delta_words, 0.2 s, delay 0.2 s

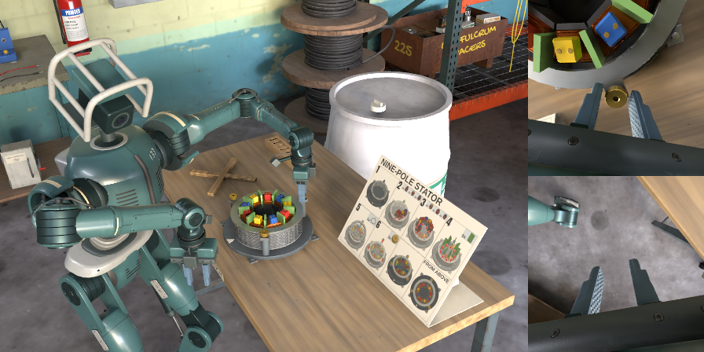R -217 982 1090, 1 100 1, 99 0 -11, 34. L 72 1035 1534, 0 100 -1, 15 1 99, 34. Base. Camera 1130, -3 53 85, 100 5 0

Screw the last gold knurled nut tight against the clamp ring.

R right 0 L right 1 up 26 away 4 ccw 1 B500500500
